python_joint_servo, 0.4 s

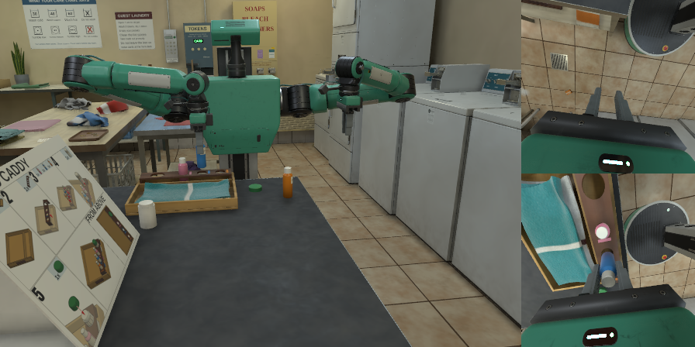R joints 119 43 -103 126 -68 84 -10, 427 -148 132, -2 0 -100, -100 1 2, 29. L joints 115 75 -91 129 110 -104 -36, 399 347 164, -1 0 -100, -100 3 1, 26. Torso joints 467. Base. Camera 1691 -96 443, -95 11 -30, 12 99 -2
right.servo_j([2.081, 0.746, -1.797, 2.193, -1.182, 1.470, -0.175])
right.gripper.move(0.029)
left.servo_j([2.015, 1.308, -1.596, 2.244, 1.920, -1.816, -0.621])
left.gripper.move(0.026)
torso.move(0.467)
base.move(0.000, 0.000, 0.000)

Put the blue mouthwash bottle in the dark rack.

right.servo_j([2.018, 0.745, -1.849, 2.226, -1.277, 1.408, -0.148])
right.gripper.move(0.000)
left.servo_j([2.013, 1.309, -1.597, 2.245, 1.917, -1.814, -0.621])
torso.move(0.468)
